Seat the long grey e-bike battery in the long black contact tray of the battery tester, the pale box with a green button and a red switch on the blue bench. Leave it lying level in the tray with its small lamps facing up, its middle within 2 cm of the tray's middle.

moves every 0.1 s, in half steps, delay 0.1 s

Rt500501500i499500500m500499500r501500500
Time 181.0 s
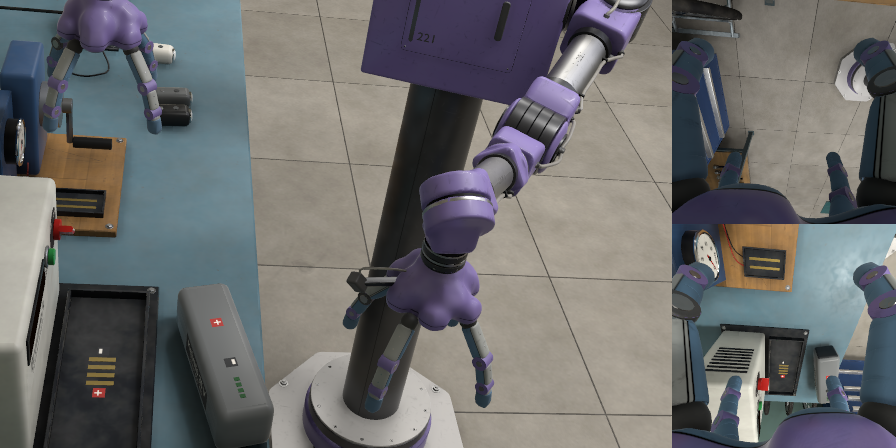C538 R436712590500600500582500443195t500390679i609500679m500609679r391500679 L562743494500600500418500557195t500610679i610500679m500390679r390500679

R505496490497498497500t500512500i488500500m500488500r512500500
R513492477489496491500
R526486453479494482500t500510499i490500499m500490499r510500499
R540478425468492473500t500506499i497500499m500497499r503500499
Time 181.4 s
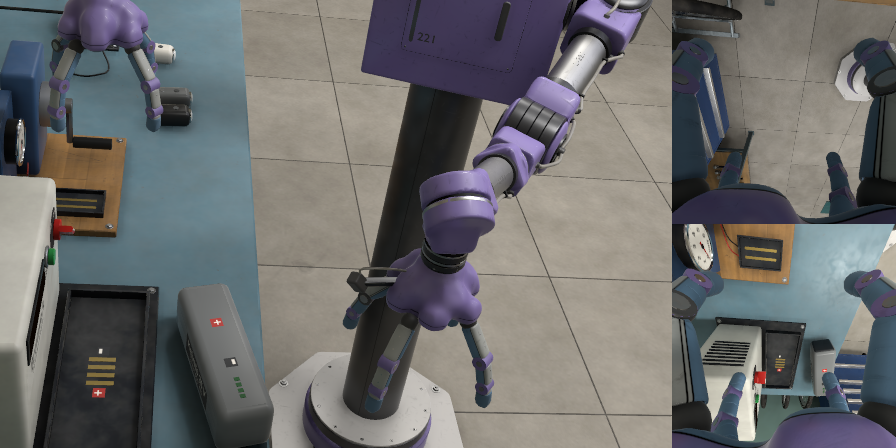C538 R438710587505600495583493445176t500402679i598500679m500598679r402500679 L562743494500600500418500557195t500610679i610500679m500390679r390500679

R551472407459490467500t500505500i496500500m500496500r504500500
R555472399454490463500t500500501
R549474401454492463500t500507503i479500502m500479502r521500502
R543476409455496467500t500502500i497500500m500497500r503500500
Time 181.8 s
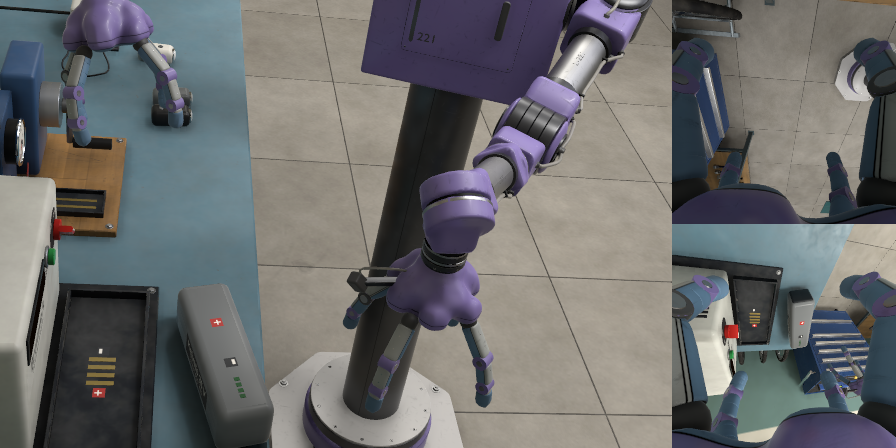C538 R450705566529590468581459458166t500406679i593500679m500593679r407500679 L562743494500600500418500557195t500610679i610500679m500390679r390500679

R541478416456498469500t500500499i499500500m500499500r501500500
R536482425456500470500t500499499i507500499m500507499r493500499
R530484427459504472500t500500499i504500499m500504499r496500499
R523484435459506474500
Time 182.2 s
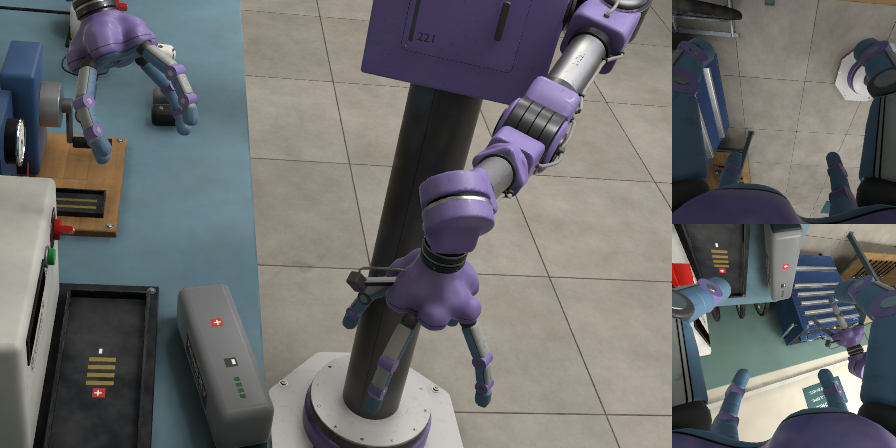C538 R459700548547569445570433476160t500409679i589500679m500589679r411500679 L562743494500600500418500557195t500610679i610500679m500390679r390500679

R516486446460508475500
R510488454463512477500
R506486462465516478500
R504486467466518480500
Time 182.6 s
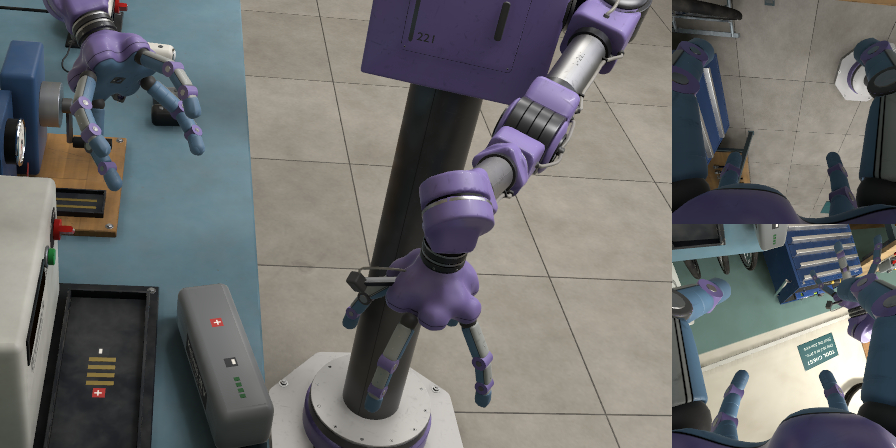C538 R462696536552543426556417492162t500409679i591500679m500591679r409500679 L562743494500600500418500557195t500610679i610500679m500390679r390500679

R498486475468522481500
R496486482472524480500
R495482491475526481500
R492482496480528484500
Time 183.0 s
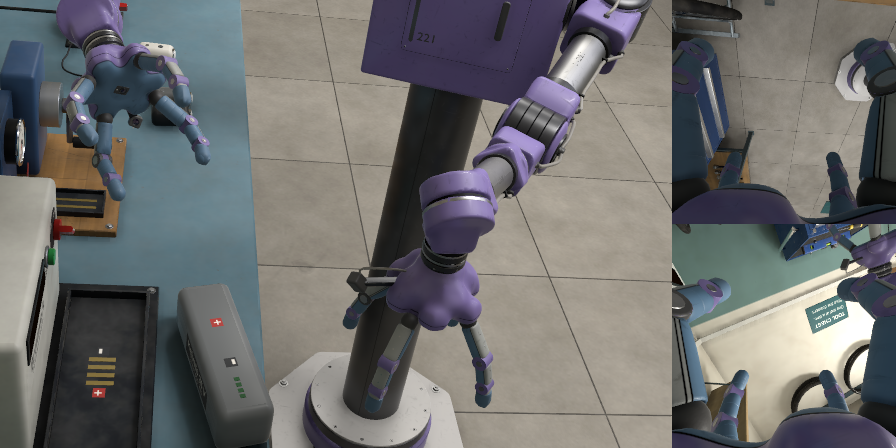C538 R461691531544519412543410503162t500409679i591500679m500591679r409500679 L562743494500600500418500557195t500610679i610500679m500390679r390500679

R491484499482530485500
R491484497487528485500
R491482492491526486500
R492480488497528486500
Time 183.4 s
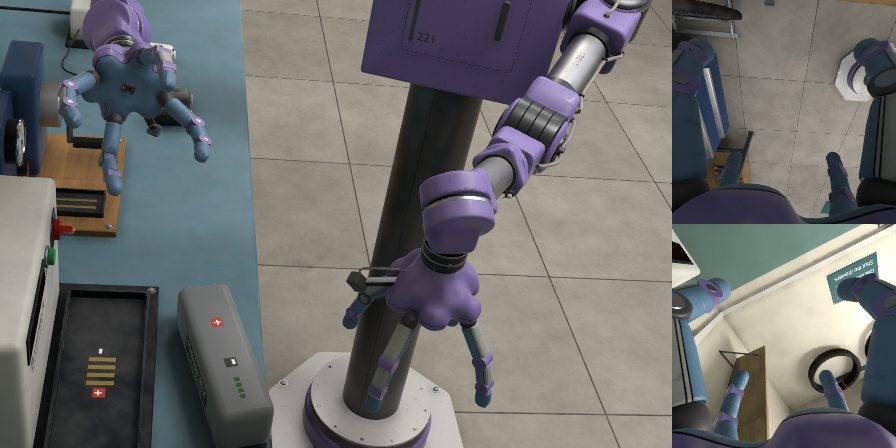C538 R458687530525505403534406505162t500409679i591500679m500591679r409500679 L562743494500600500418500557195t500610679i610500679m500390679r390500679

R491478486502530487500
R490474489511528490500
R489472493518526492500
R491474503526518495500
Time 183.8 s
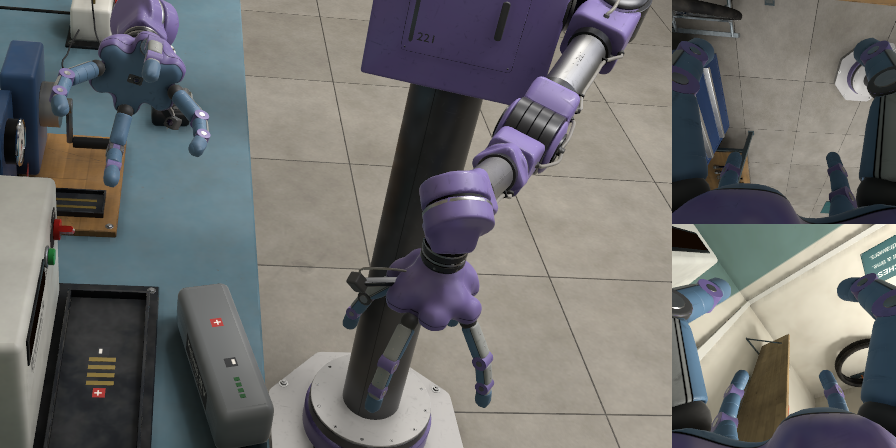C538 R456681527504510401525404491162t500409679i591500679m500591679r409500679 L562743494500600500418500557195t500610679i610500679m500390679r390500679

R489476510532508500500
R489480516535498503500
R492486520535490503500
R494492521535484505500
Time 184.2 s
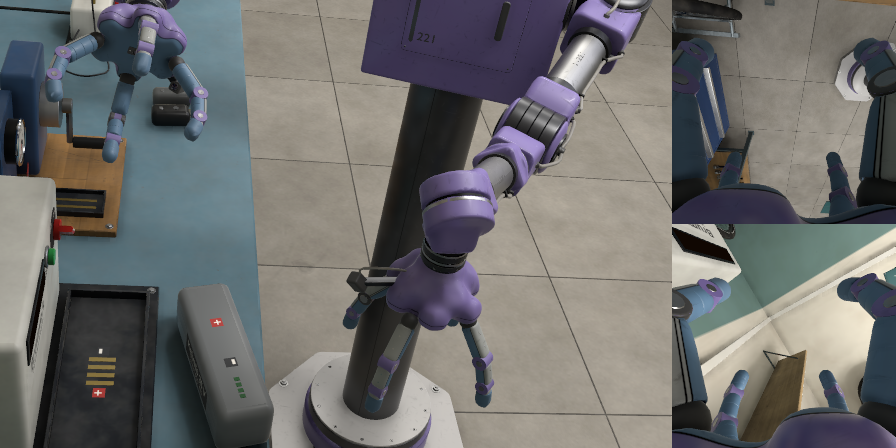C538 R454678530502531405526408471162t500409679i591500679m500591679r409500679 L562743494500600500418500557195t500610679i610500679m500390679r390500679

R499504515534480507500
R507520502532476508500
R516544486529476511500
R525562475526478514500
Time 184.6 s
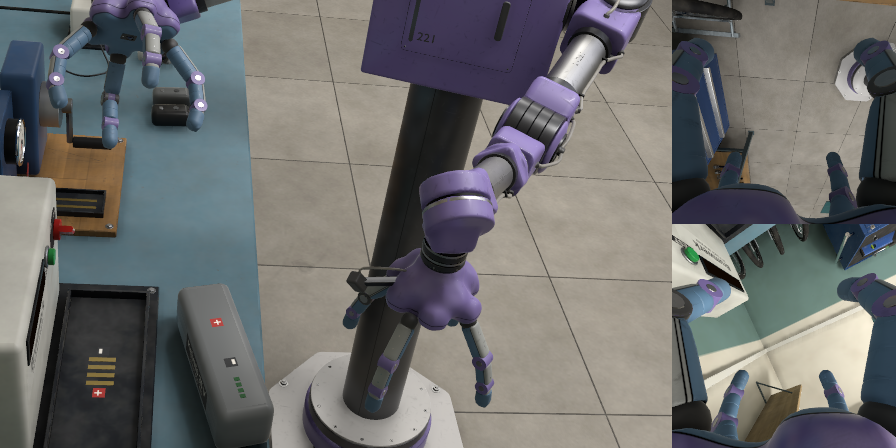C538 R456682532516555418539420454162t500409679i591500679m500591679r409500679 L562743494500600500418500557195t500610679i610500679m500390679r390500679

R533578468527478516500
R540592461527478518500
R544602456528480520500
R547608452530480521500
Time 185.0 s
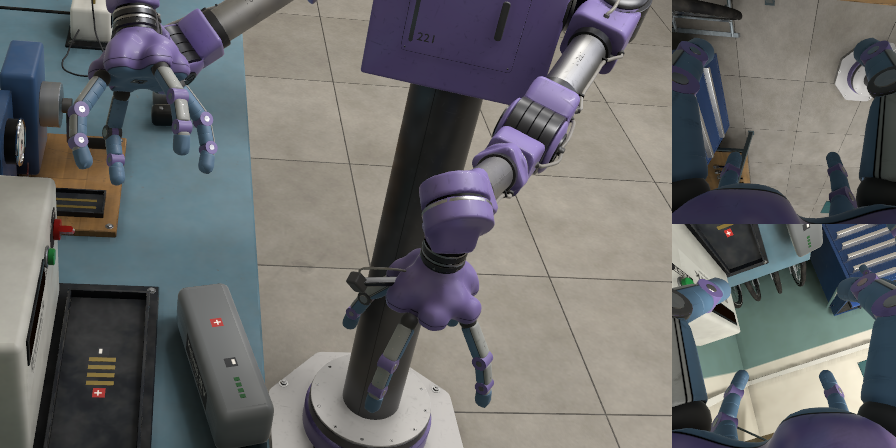C538 R463698526521569431554433450162t500409679i591500679m500591679r409500679 L562743494500600500418500557195t500610679i610500679m500390679r390500679

R552612453533480523500
R556614454534480525500
R557614457535480524500
R559614461537482523500
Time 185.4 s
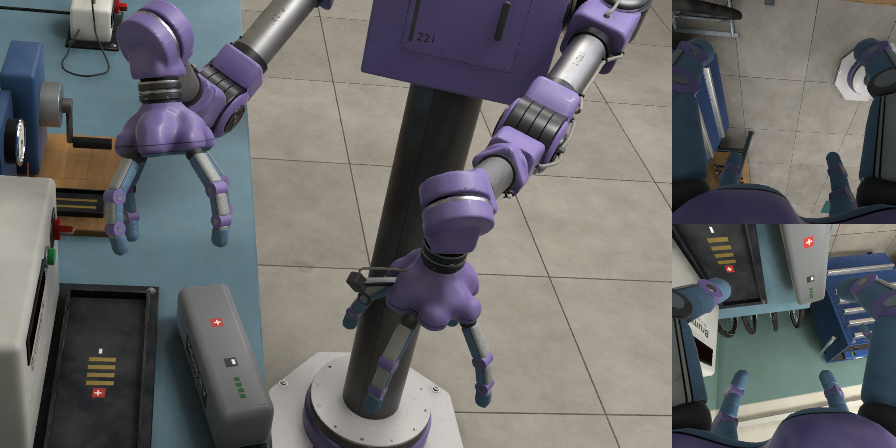C538 R475721517518586452572455448162t500409679i591500679m500591679r409500679 L562743494500600500418500557195t500610679i610500679m500390679r390500679

R563612466540482525500
R564610472544480525500
R561596481542482524500
R552578491536486519500
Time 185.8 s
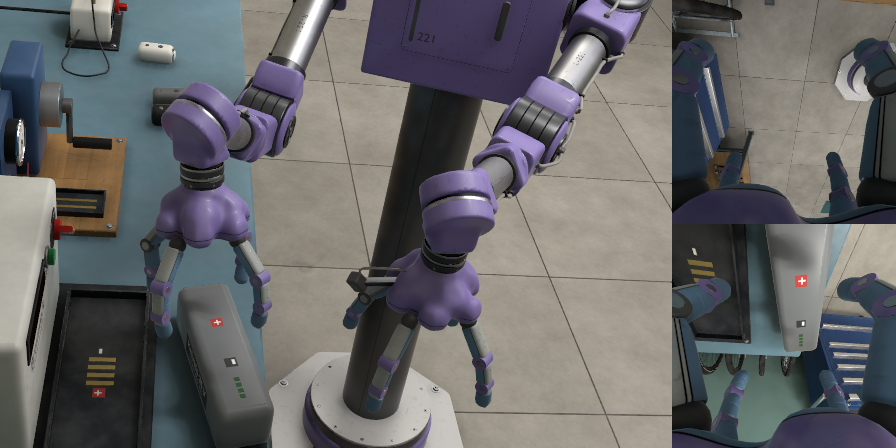C538 R488744511509598482586483451162t500409679i591500679m500591679r409500679 L562743494500600500418500557195t500610679i610500679m500390679r390500679

R535556497526490514500
R521536499516494509500
R511518501508496506500
hold
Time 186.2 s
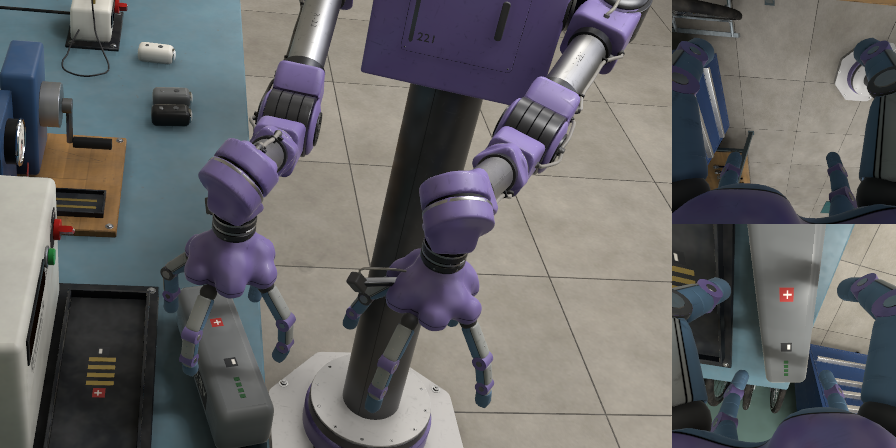C538 R495755510500600499590499457162t500409679i591500679m500591679r409500679 L562743494500600500418500557195t500610679i610500679m500390679r390500679

R500502500
hold
hold
hold
R500512500t500508500i495500500m500495500r505500500
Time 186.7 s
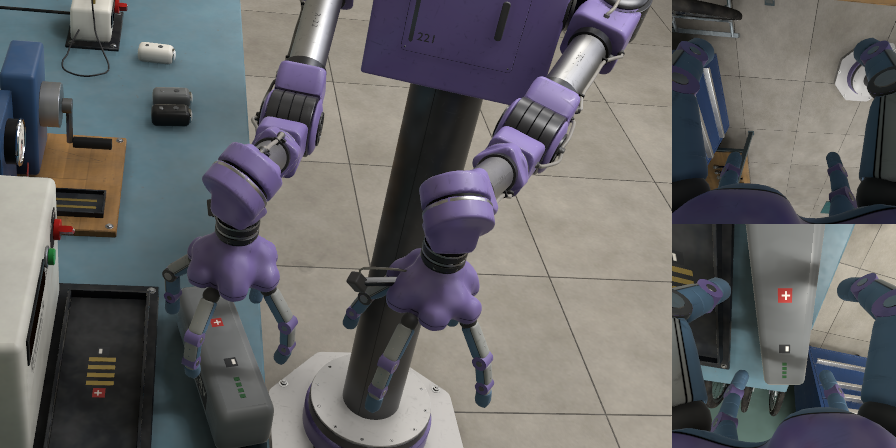C538 R495755510500600500590500457162t500409679i591500679m500591679r409500679 L562743494500600500418500557195t500610679i610500679m500390679r390500679

R500528500
R502548499t500505500i495500500m500495500r505500500
R501560497i494500500m500494500r506500500
R502564499
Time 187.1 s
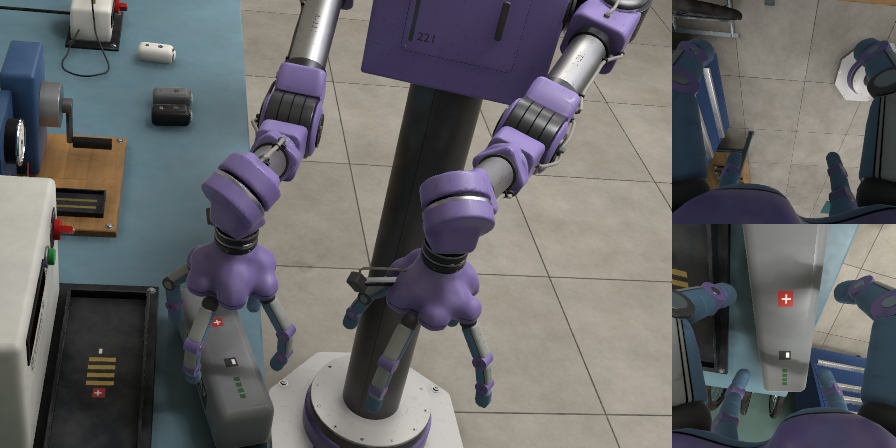C538 R495760510500600500590500457150t500416679i586500679m500586679r414500679 L562743494500600500418500557195t500610679i610500679m500390679r390500679

R500558500t500501500i494500500m500494500r506500500
R500548500t500502500i494500500m500494500r506500500
R500532500t500503500i494500500m500494500r506500500
R500514500t500504500i495500500m500495500r505500500
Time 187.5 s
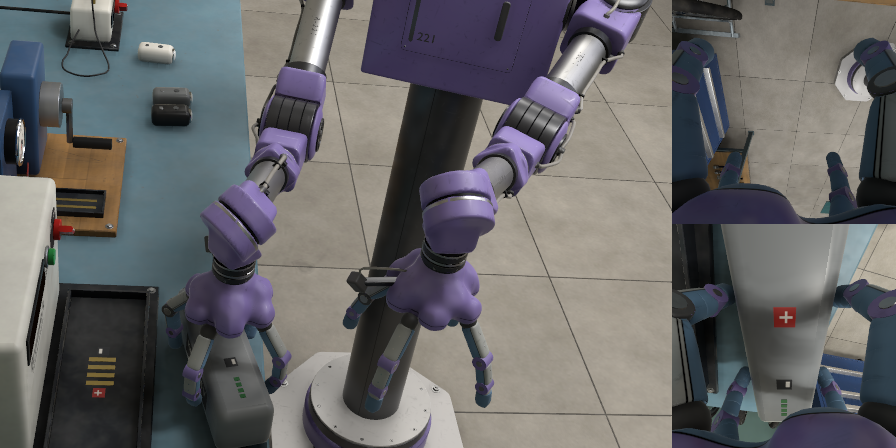C538 R495773510500600500590500457142t500417679i579500679m500579679r421500679 L562743494500600500418500557195t500610679i610500679m500390679r390500679

R500504500t500504500i495500500m500495500r505500500
Rt500504500i495500500m500495500r505500500
Rt500504500i495500500m500495500r505500500
Rt500504500i499500500m500495500r505500500
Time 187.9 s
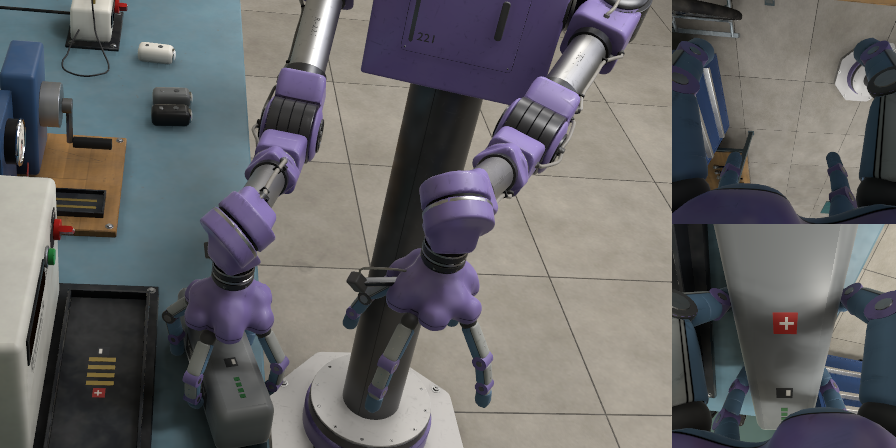C538 R495775510500600500590500457130t500423679i573500679m500573679r428500679 L562743494500600500418500557195t500610679i610500679m500390679r390500679

Rt500505500m500500501r501500500
Rt500505500i501500500m500501500
Rt500505500
Rt500505500
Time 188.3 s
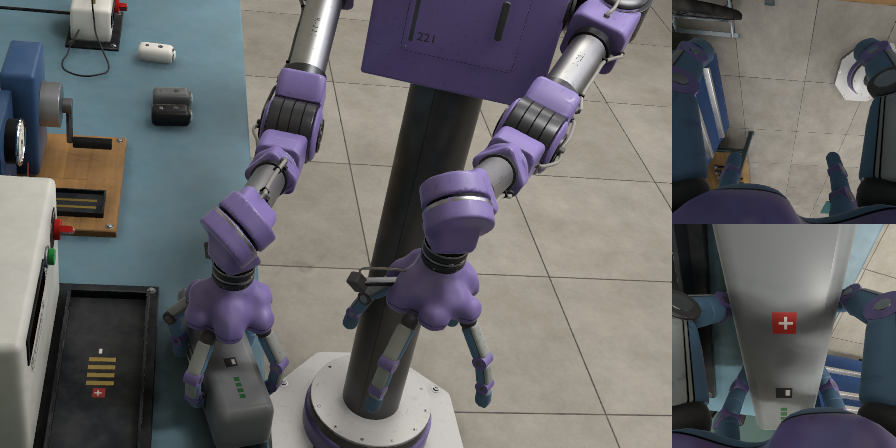C538 R495775510500600500590500457124t500429679i573500679m500573679r428500679 L562743494500600500418500557195t500610679i610500679m500390679r390500679

Rt500505500i491500500m500491500r509500500
Rt500519497i471500495m500470495r529500495
Rt500531493i453499488m500453488r545500488
Rt500535490i451497484m497451484r548503484
Ri455493486m493455486r543507486
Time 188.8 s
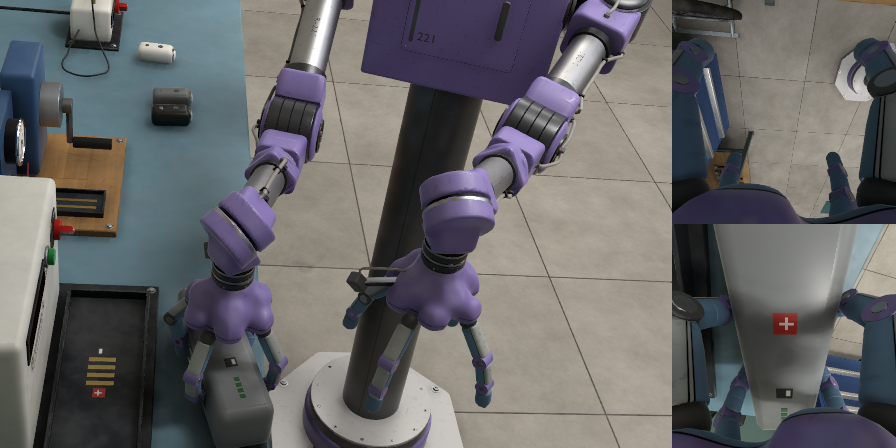C538 R495775510500600500590500457111t500433678i566505678m506564678r438494678 L562743494500600500418500557195t500610679i610500679m500390679r390500679

Ri455491486m491457486r541509486
Rt500533491i455490486m490457486r541510486
Ri455489486r541511486
Ri455488486m489457486r541512486
Ri455487486
R500492500i455486486m488457486r541513486
R500488500i456485485r541514486
R500482500i456484485m487457486
R500478500i456483485r541515486
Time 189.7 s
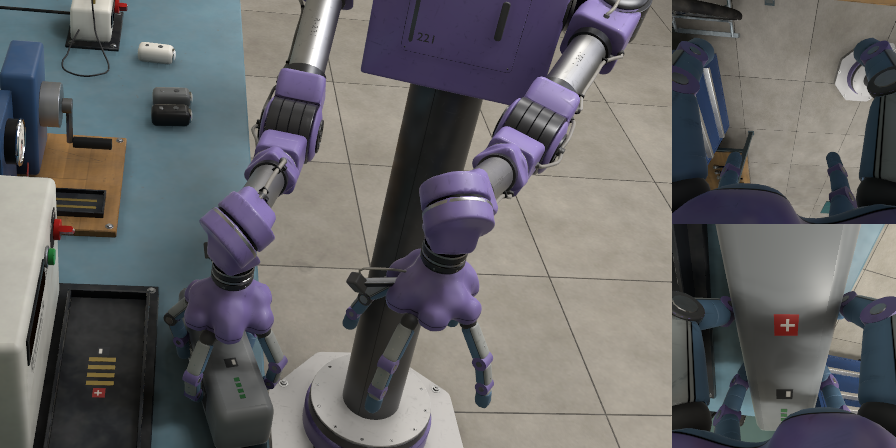C538 R495775510500600500590500457110t500434678i565505678m505564678r438495678 L562743494500600500418500557195t500610679i610500679m500390679r390500679

R499474498t500532491i455495485m495456485r543505485
R499470498
R501468497
R501468497
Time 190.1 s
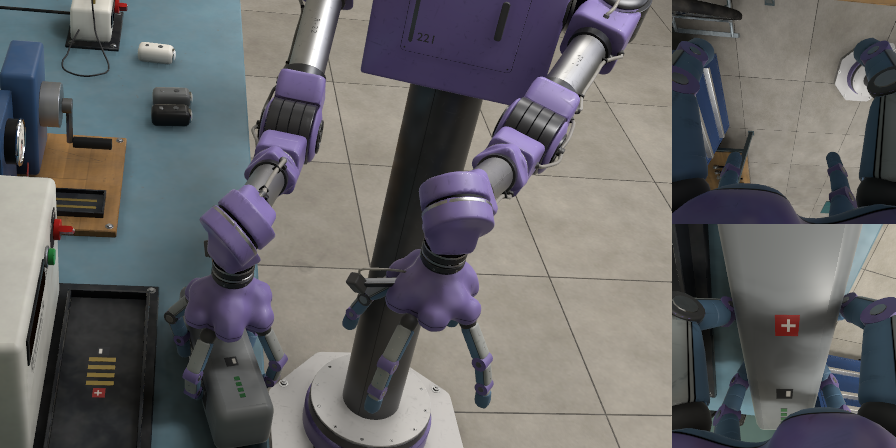C538 R495774510500600500590500457106t500436678i564508678m507562678r440492678 L562743494500600500418500557195t500610679i610500679m500390679r390500679

R499450498
R499444498
R499450498
R502462499
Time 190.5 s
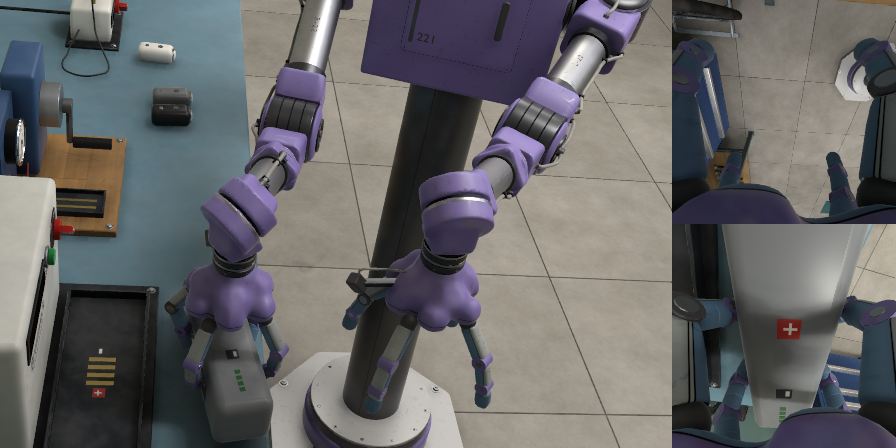C538 R495768510500600499590500457105t500436678i563510678m507561678r440491678 L562743494500600500418500557195t500610679i610500679m500390679r390500679

R500470500
hold
hold
hold
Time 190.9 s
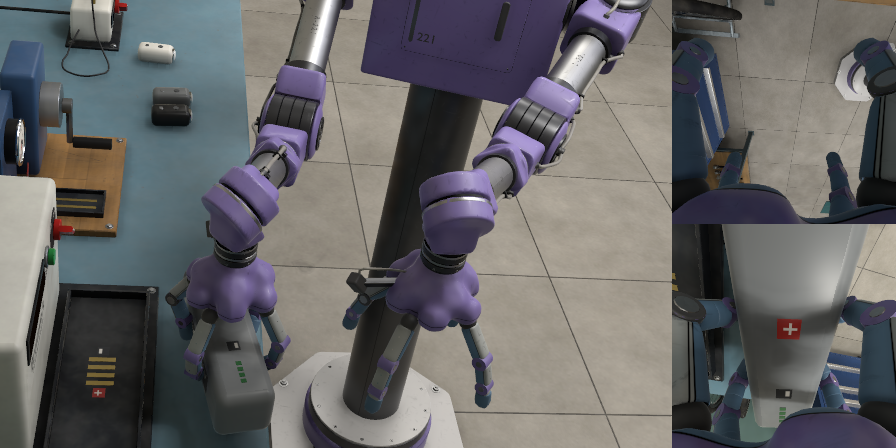C538 R495765510500600499590500457105t500436678i563510678m507561678r440491678 L562743494500600500418500557195t500610679i610500679m500390679r390500679

R491482499500502500500
R480476496
R465472495501504502500
R454470494499508503500
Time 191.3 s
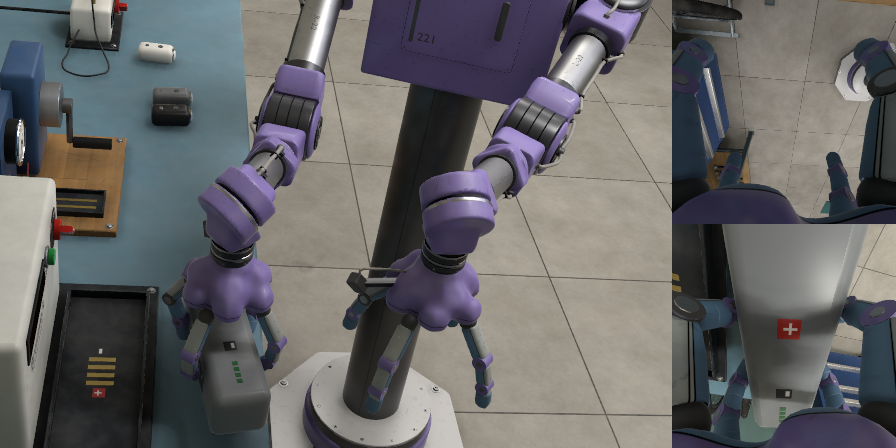C538 R493764510500600499590500456105t500436678i563510678m507561678r440491678 L562743494500600500418500557195t500610679i610500679m500390679r390500679

R439472493496512506500
R425476491494516508500
R412480490494518508500
R405484488494518508500
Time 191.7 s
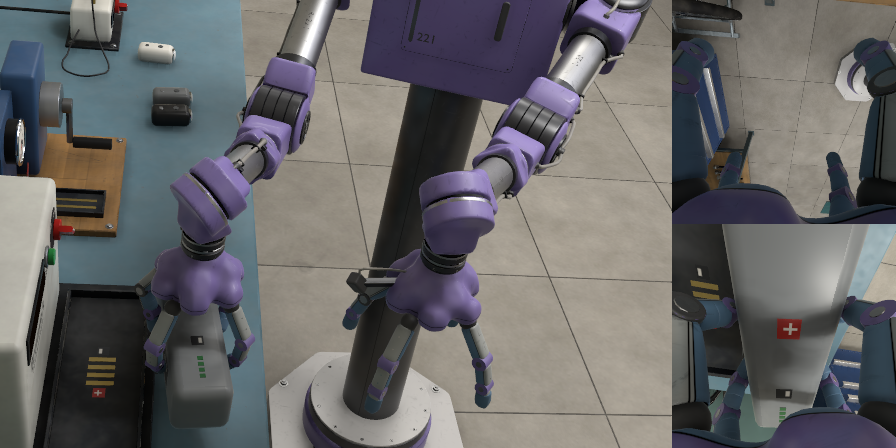C538 R478762508495600497585502447105t500436678i563510678m507561678r441491678 L562743494500600500418500557195t500610679i610500679m500390679r390500679

R410486488497514505500
R418488490499508503500
R434490491
R447498494
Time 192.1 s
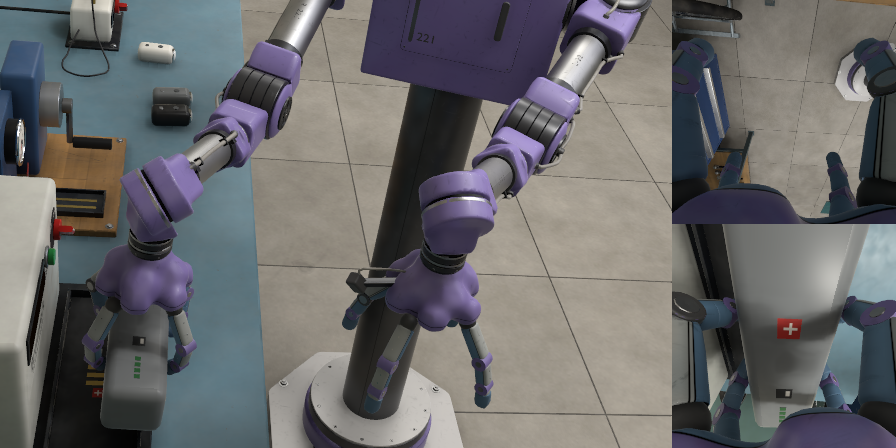C538 R461763506492600496580504440105t500437678i563510678m507561678r441491678 L562743494500600500418500557195t500610679i610500679m500390679r390500679

R468506498
R481512500
R492512501
R497506503
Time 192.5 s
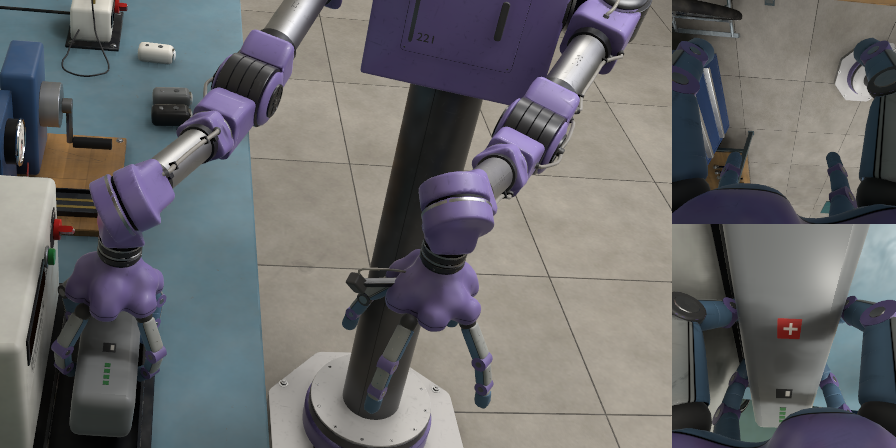C538 R452768505492600496580504440105t500437678i563510678m507561678r441491678 L562743494500600500418500557195t500610679i610500679m500390679r390500679

R501500504
R501496502
R503498501
hold
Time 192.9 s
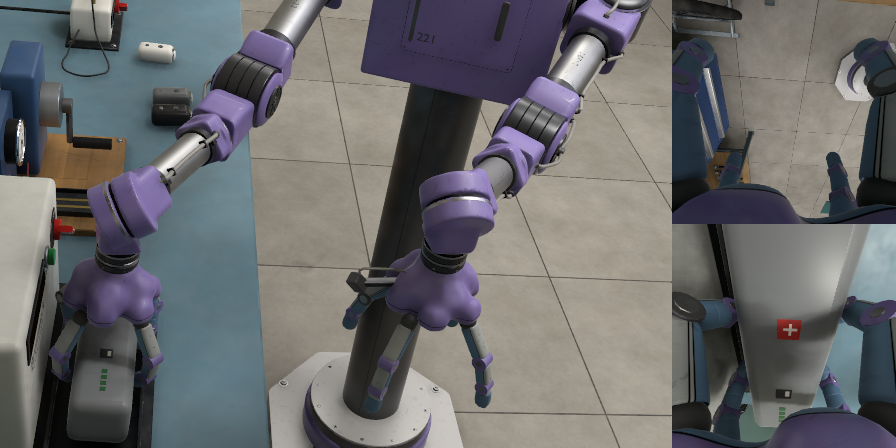C538 R452771506492600496580504440104t500437678i563510678m507561678r441490678 L562743494500600500418500557195t500610679i610500679m500390679r390500679

hold
R503510501t500515497i478496496m497479495r521504495
R503508501t500501500i500500501m500500501r501500500
R505504503t500498500i502500500m500502500r498501500
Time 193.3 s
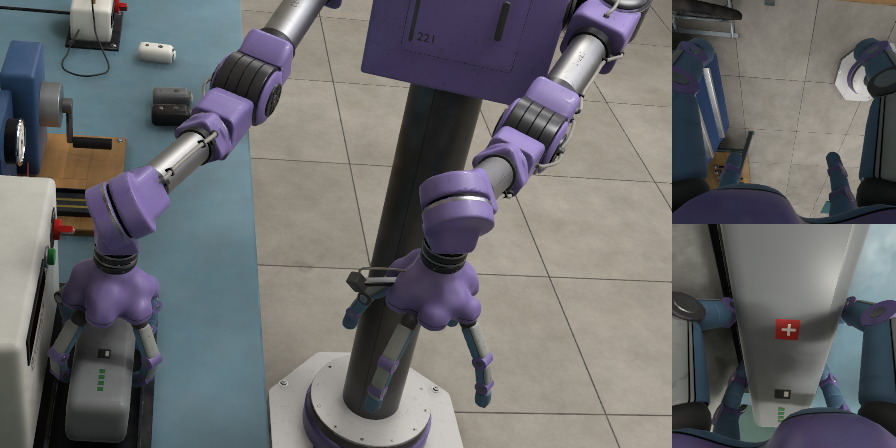C538 R451771506493600496580503440105t500435678i562511677m507561678r440489678 L562743494500600500418500557195t500610679i610500679m500390679r390500679

R507502502499500503500t500497500i505499500m500505500r496502500
R508504504t500491500i511496500m497513500r487504500
R506502504t500478500i522493501m495523501r473505500
R504498505501500504500t500478500i518493501m495519501r472507499
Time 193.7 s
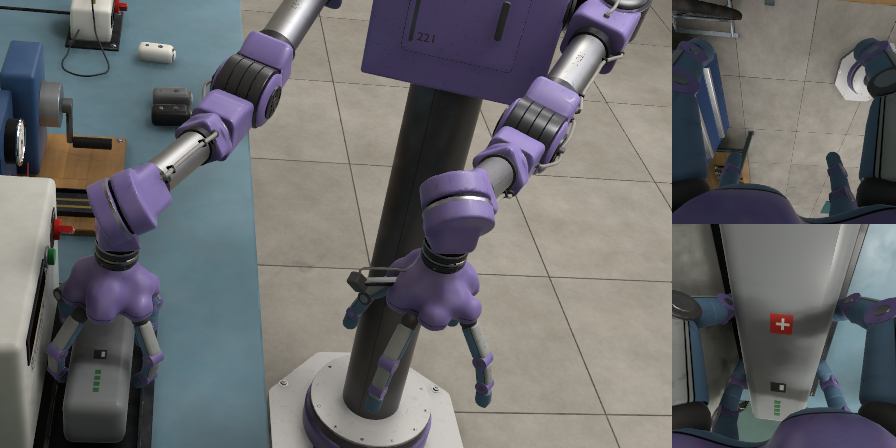C538 R452769506492600494580503440133t500422679i575507679m505574679r425491679 L563743494500600500418500557195t500610679i610500679m500390679r390500679

R502488506501500510500t500491500i511494500m496511500r485509500
R503474508500500519500t500501500i503496500r499506500
R503460508499500528500t500504500r505503501
R501452510498500530500m499501500
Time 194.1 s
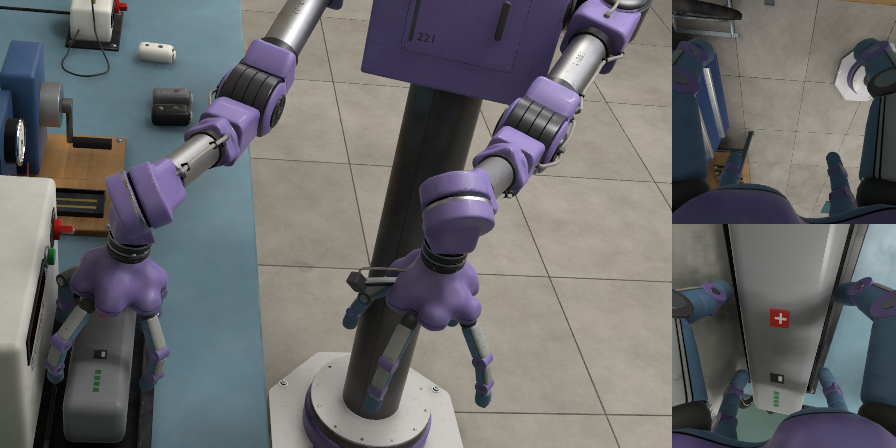C538 R452765507482598494580511440152t500413679i586501679m501585679r411499678 L562743494500600500418500557195t500610679i610500679m500390679r390500679

R505446509497500528500
R514442510500500519500r501501500
R528440509
R547440507
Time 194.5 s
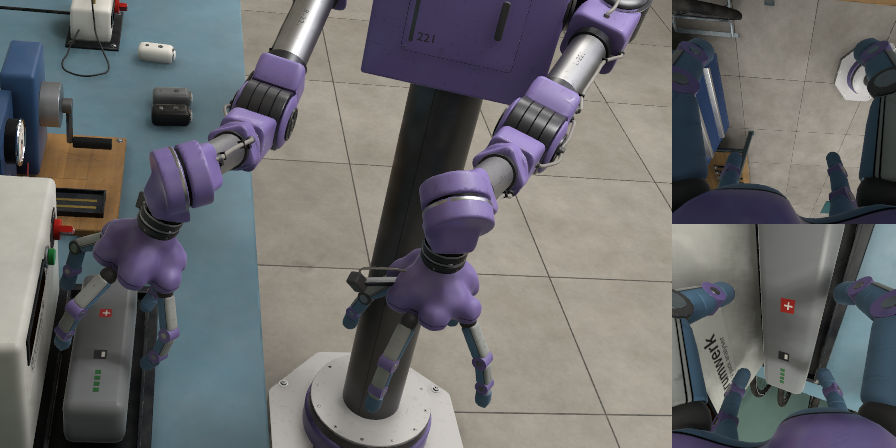C538 R453752508466594492577523440152t500414678i586501679m500586679r414500679 L562743494500600500418500557195t500610679i610500679m500390679r390500679

R564444508
R568450507
R561456507
R546466506
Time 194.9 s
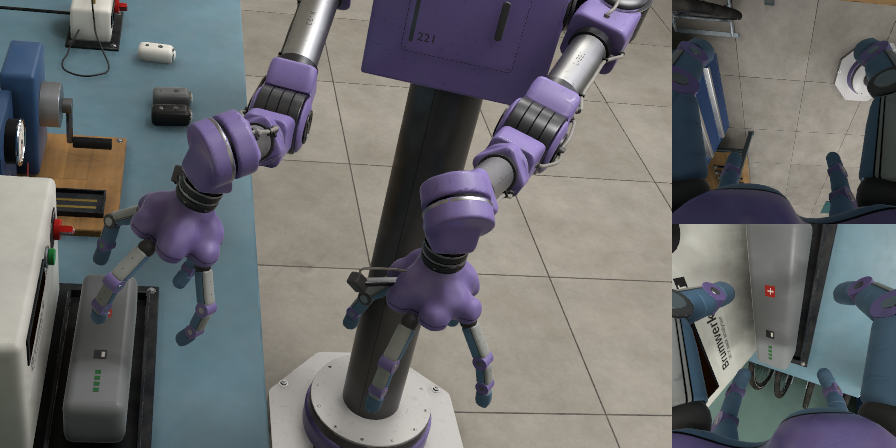C538 R466741510465593492577523440152t500414678i586500679m500586679r414500679 L562743494500600500418500557195t500610679i610500679m500390679r390500679

R534476501
R519488500
hold
hold
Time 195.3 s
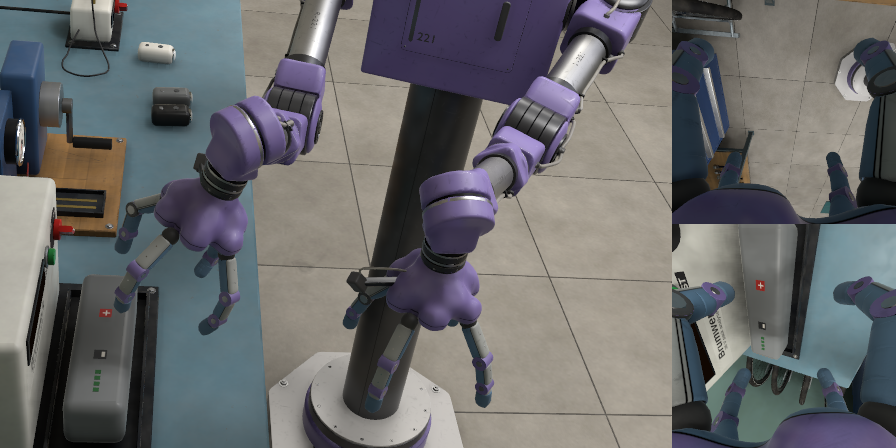C538 R472736511465594493577524440152t500414678i586500679m500586679r414500679 L562743494500600500418500557195t500610679i610500679m500390679r390500679

hold
hold
hold
hold
